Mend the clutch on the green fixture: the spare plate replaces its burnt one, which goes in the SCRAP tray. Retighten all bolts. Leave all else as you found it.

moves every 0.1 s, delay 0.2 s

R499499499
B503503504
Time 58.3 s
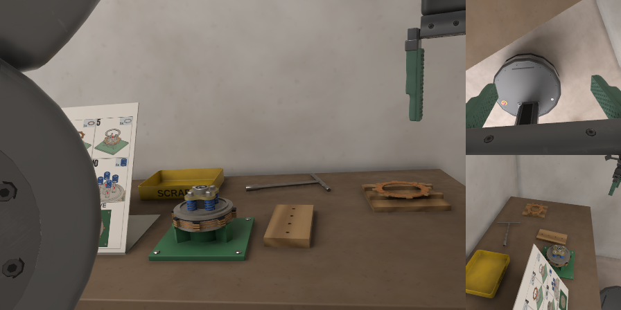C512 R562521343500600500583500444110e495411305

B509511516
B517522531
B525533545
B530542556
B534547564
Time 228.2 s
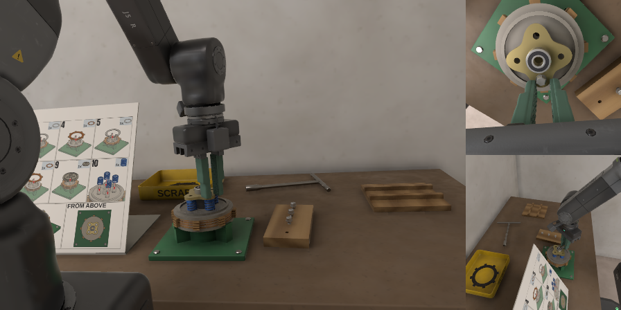C512 R488558413499600499581501558015e456419380

R497500491
R503500487
R503499491
R501499499
hold
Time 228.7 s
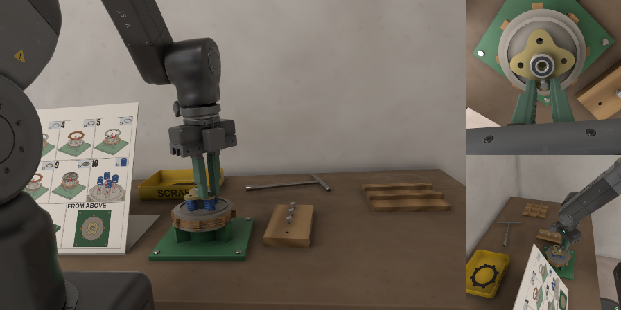C512 R488558413500600501581499558015e456418379

R500500501
hold
hold
R500499500500478500500
R501498501500457500500
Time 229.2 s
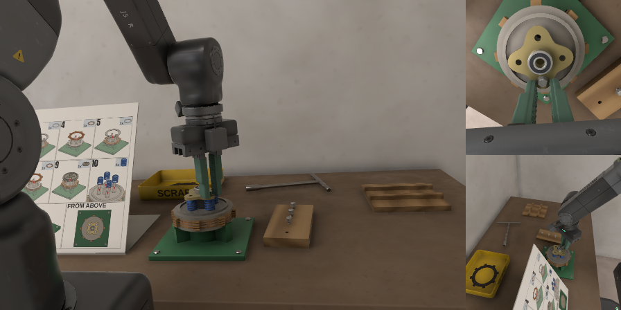C512 R488558413500600500581500558014e456419380

R501498502500450500500
R501498502500452500486
R500499501500470500500
R500499500500490500500
hold
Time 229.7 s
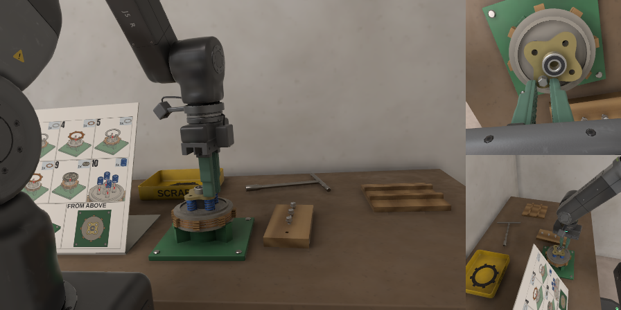C512 R488557414500600500520500598012e456419380

R499500499500503500500
R499500498500519500500
R499500497500536500500
R498500497500544500500
R498500497500546500500
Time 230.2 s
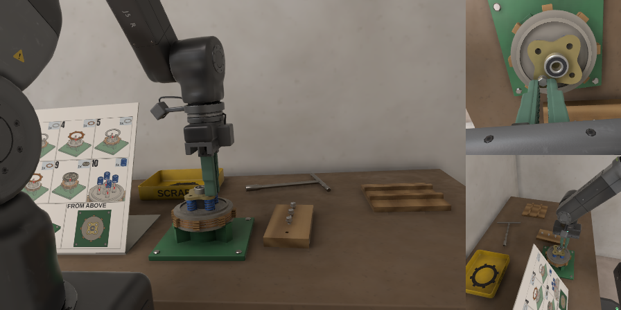C512 R488557414500600500543500590008e456419379

R497500498500547500500
R497500498500544500500
R498500499500528500500
R499500500500511500500
hold
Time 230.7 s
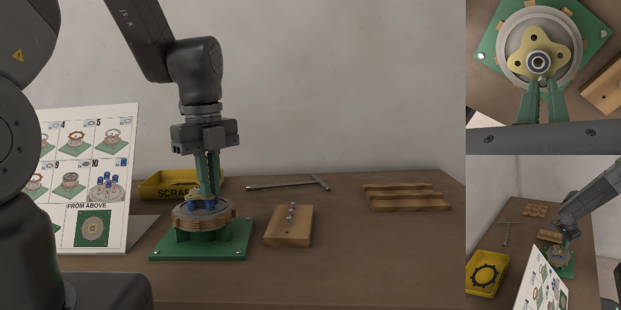C512 R487557413500600500592500540009e456418379

hold
R499500501500501500510
R499500501500501500506
hold
hold
R500499499
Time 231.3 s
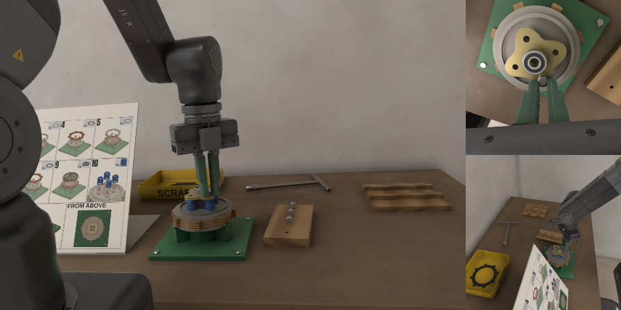C512 R487557413500600500593500536019e456418379

hold
R500498499
R501490500500499500500
R504481500500497500504
R516476502500492500500
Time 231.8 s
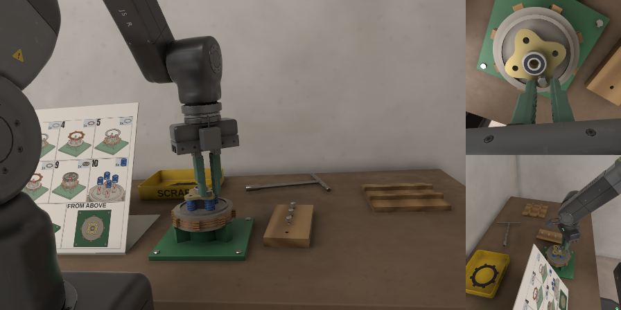C512 R487557413500600499594500535015e455418378

R530478505500486500500
R542491508500481500500
R547509509500479500500
R545527508500480500500
R538538507500483500500
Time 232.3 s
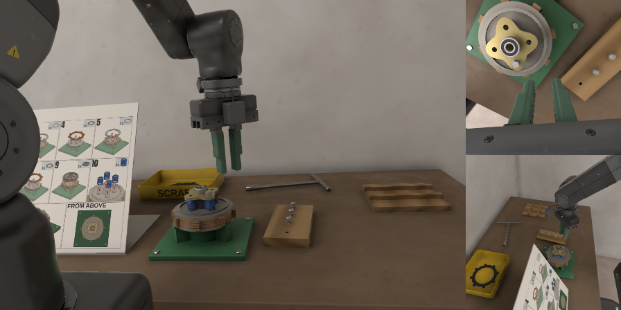C512 R505550417500600500580500560019e463419377

R531542506500486499500
R525540505500488499500
R517530503501491499500
R510518501501495499500
R504507500
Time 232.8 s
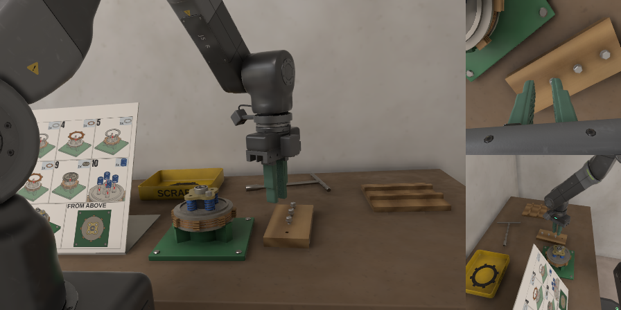C512 R520569421499600499563501578019e479434391

hold
hold
hold
hold
R499499499500499500500
R498499499
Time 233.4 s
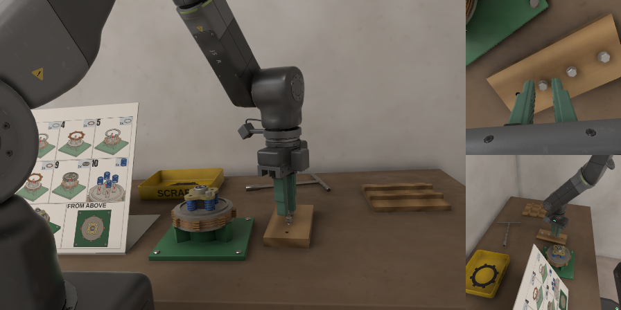C512 R522572421500600500561500579019e481436392

hold
hold
hold
R499505500
R498511500500500500481
hold
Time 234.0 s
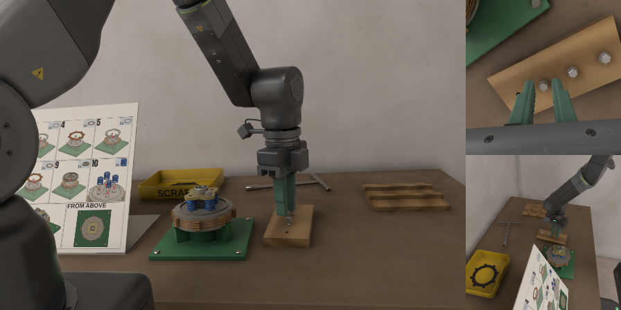C512 R522572421500600500560500580019e481436392

R499502499
R499499499
R499499499
R499494499
R499489499
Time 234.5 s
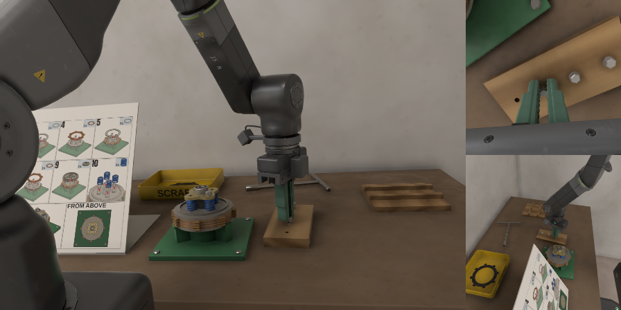C512 R522575421500600500560500580008e482437394

R499487499
R499489500
R499493500
hold
hold
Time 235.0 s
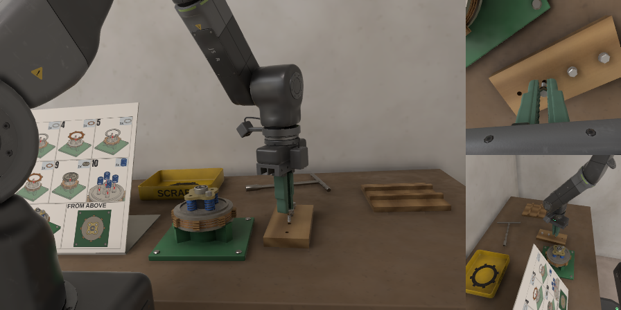C512 R522570421500600500560500580008e480434391

R494492500500499500500
R487483500500496500500
R477470501500493500500
R469460503500490500500
R465456503500489500500
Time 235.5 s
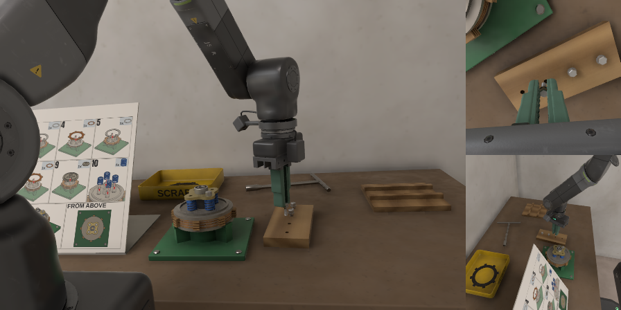C512 R518565421500600500557500582008e474429388

R465457503500489500500
R466465503500489500500
R466475503500489500500
R458487504500487501500
R450497505500484501500
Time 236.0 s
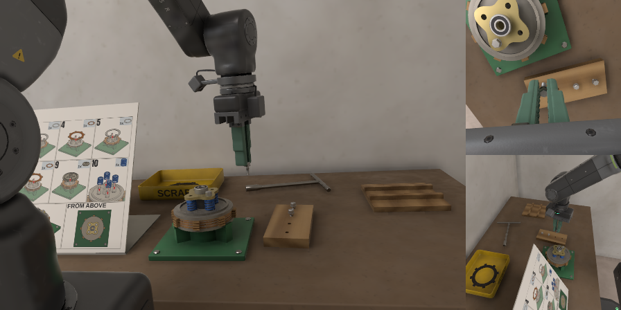C512 R500544423501600500539500592008e457417375

R455511505500485500500
R466522504500489500500
R481523502500494501500
R492518500501497501500
R498509500
